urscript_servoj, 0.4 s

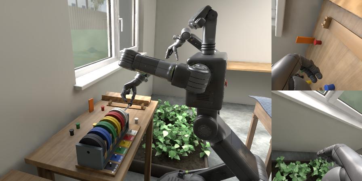R joints 116 97 -73 123 -99 99 -135, 331 -472 304, -1 0 -100, 91 -42 -1, 96, tips 15 -12 123, 21 106 124, 4 106 125, -13 107 122, -28 104 102. L joints 105 1 -113 92 73 -104 90, 451 44 95, -20 55 -81, -97 -23 8, 22, tips 15 -28 124, 23 -65 125, 6 -65 125, -10 -40 66, -21 -39 59. Torso joints 255. Base. Camera -70 986 534, 42 -85 -33, -89 -45 1
servoj([2.0204, 1.6996, -1.2710, 2.1441, -1.7362, 1.7341, -2.3645]) # right
rq_move(0) # right
set_thumb([0.015, -0.012, 0.123]) # right
set_index([0.021, 0.106, 0.124]) # right
set_middle([0.004, 0.106, 0.125]) # right
set_ring([-0.013, 0.107, 0.122]) # right
set_little([-0.028, 0.104, 0.102]) # right
servoj([1.8250, 0.0098, -1.9638, 1.6105, 1.2728, -1.8231, 1.5656]) # left
rq_move(196) # left
set_thumb([0.015, -0.028, 0.124]) # left
set_index([0.023, -0.065, 0.125]) # left
set_middle([0.006, -0.065, 0.125]) # left
set_ring([-0.010, -0.040, 0.066]) # left
set_little([-0.021, -0.039, 0.059]) # left
set_torso([0.255])
set_base([0.000, 0.000, 0.0000])

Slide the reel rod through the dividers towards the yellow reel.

servoj([2.0216, 1.6990, -1.2699, 2.1433, -1.7351, 1.7350, -2.3649]) # right
servoj([1.8310, 0.1160, -1.9897, 1.7361, 1.2383, -1.8062, 1.5982]) # left
rq_move(197) # left
set_little([-0.022, -0.039, 0.059]) # left
set_base([0.000, 0.000, 0.0002])
